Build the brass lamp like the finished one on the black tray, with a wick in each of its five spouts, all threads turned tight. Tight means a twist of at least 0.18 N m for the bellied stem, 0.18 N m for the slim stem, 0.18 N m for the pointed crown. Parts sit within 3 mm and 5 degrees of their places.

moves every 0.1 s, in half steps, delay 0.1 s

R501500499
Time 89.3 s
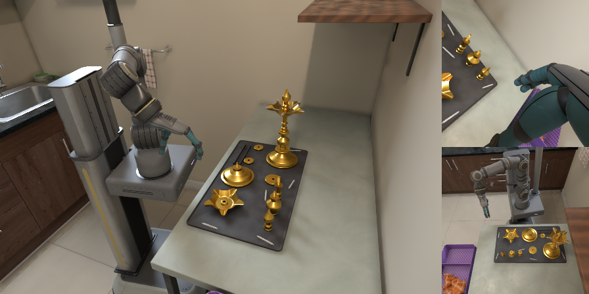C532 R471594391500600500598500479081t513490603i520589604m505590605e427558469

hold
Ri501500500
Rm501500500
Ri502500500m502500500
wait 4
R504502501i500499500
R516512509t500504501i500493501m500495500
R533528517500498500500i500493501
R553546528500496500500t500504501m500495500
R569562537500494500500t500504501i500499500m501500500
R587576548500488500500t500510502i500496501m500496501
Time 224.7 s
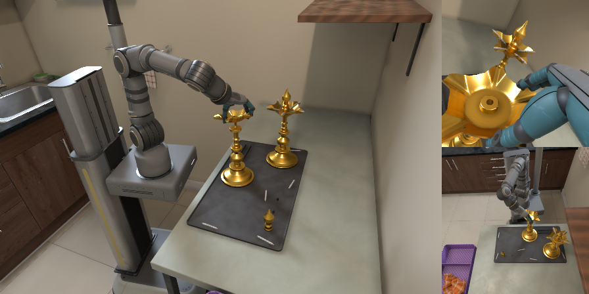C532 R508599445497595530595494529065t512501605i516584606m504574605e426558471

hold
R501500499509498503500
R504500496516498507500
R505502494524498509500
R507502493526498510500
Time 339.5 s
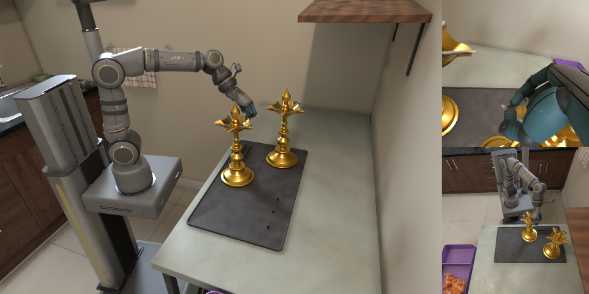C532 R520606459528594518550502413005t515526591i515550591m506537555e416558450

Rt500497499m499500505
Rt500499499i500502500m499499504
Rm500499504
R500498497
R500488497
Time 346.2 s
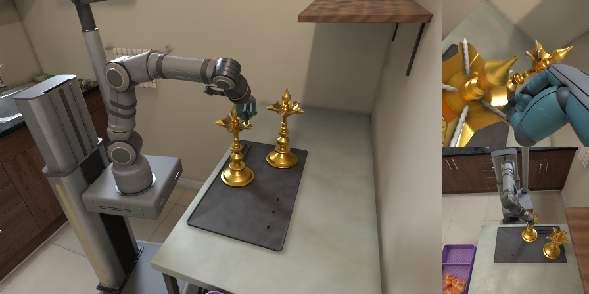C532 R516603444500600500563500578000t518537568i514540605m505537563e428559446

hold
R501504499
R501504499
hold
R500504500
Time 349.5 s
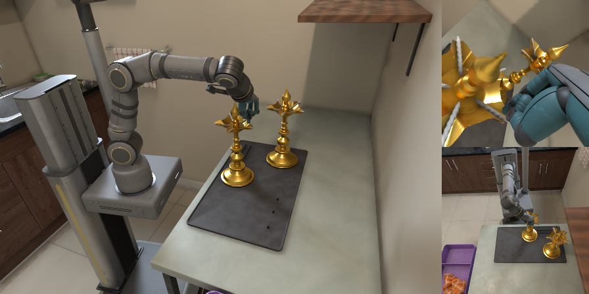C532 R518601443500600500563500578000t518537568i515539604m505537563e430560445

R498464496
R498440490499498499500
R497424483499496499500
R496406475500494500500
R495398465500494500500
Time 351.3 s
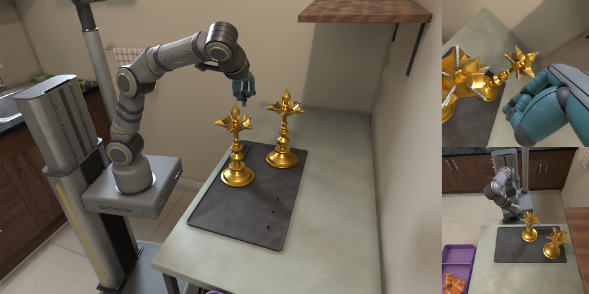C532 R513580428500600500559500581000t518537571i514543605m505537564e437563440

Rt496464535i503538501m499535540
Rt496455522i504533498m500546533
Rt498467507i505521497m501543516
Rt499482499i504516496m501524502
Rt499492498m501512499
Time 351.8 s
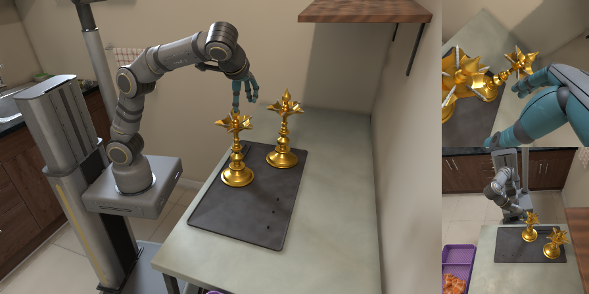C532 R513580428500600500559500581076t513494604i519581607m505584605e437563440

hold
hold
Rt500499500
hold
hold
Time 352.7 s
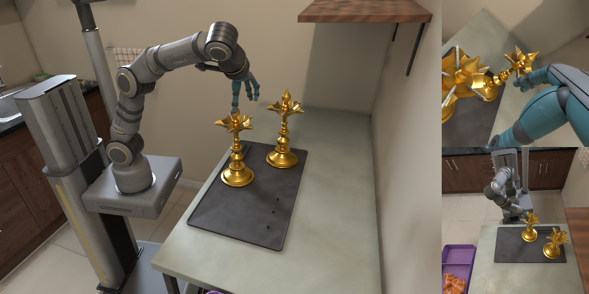C532 R513580428500600500559500581081t513490603i520586605m505589605e437563440

done
